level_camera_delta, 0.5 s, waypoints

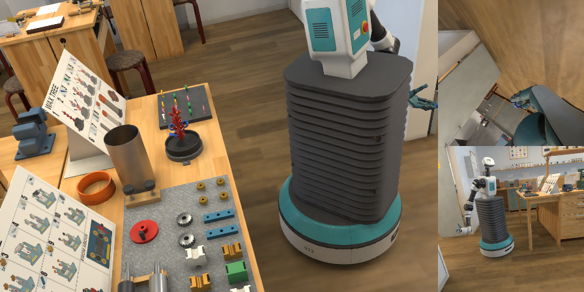R 786 1118 1624, 70 -45 -55, 35 89 -29, 95, tips 16 -8 124, 21 101 126, 4 102 125, -13 102 122, -28 101 104. Base. Camera 1657, -10 60 79, 99 16 0

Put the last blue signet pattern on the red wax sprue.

R503375499499500499501t500500500i500500500m500500500r500500500l500500500 B500500500
